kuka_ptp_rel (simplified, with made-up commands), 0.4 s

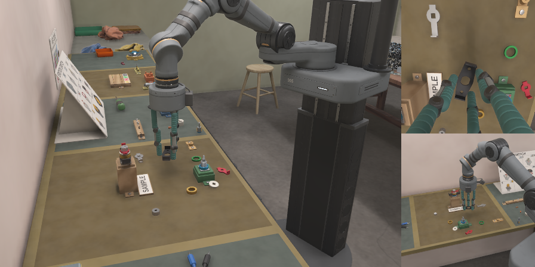R joints 26 -27 53 77 -15 58 -124, 657 -62 70, 1 0 -100, -94 -34 -1, 40. Torso joints 817. Base. Camera 1226 772 562, -58 -71 -40, -77 64 0

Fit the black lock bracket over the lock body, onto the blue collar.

PTP_REL {A1 -0.18, A2 -8.38, A3 -9.61, A4 13.32, A5 1.68, A6 -4.54, A7 0.69}
GRIP(35.0)
